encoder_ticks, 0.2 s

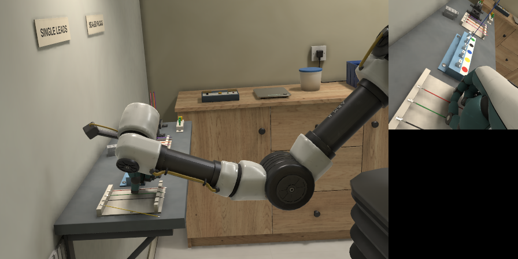R joints 45 0 73 -40 -105 87, 580 -337 862, 15 -2 -99, -12 -99 0, 0, tips 17 40 106, 19 51 107, 7 43 71, -10 40 63, -21 39 57. Torso joints 276. Base. Camera 486 580 1267, -5 -96 -28, -99 7 -7
2563,2044,2873,1597,854,3033,0,17,40,106,19,51,107,7,43,71,-10,40,63,-21,39,57,276,0,0,2048

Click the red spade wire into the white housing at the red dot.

2564,2044,2872,1597,854,3032,0,18,43,104,20,48,106,7,43,68,-10,40,61,-20,39,55,276,0,0,2048
